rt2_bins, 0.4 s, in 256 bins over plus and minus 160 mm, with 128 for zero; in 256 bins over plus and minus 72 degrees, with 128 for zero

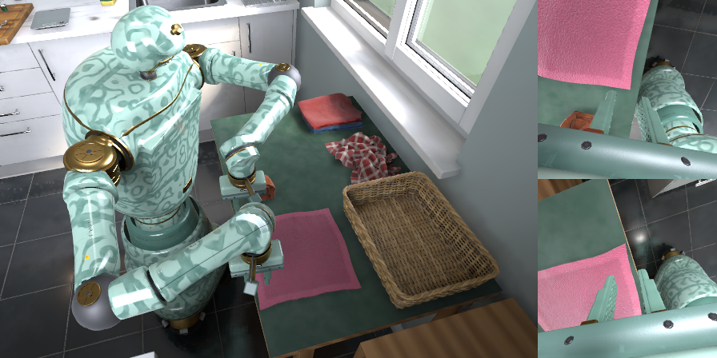R 514 -285 95, 0 0 -100, -87 -49 0, 30. L 407 -97 88, -1 0 -100, -87 -50 0, 31. Base. Camera 677 -641 840, -24 65 -72, 94 33 -2

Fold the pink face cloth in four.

0 131 126 98 128 128 129 192 129 126 100 128 128 129 183 128 128 128
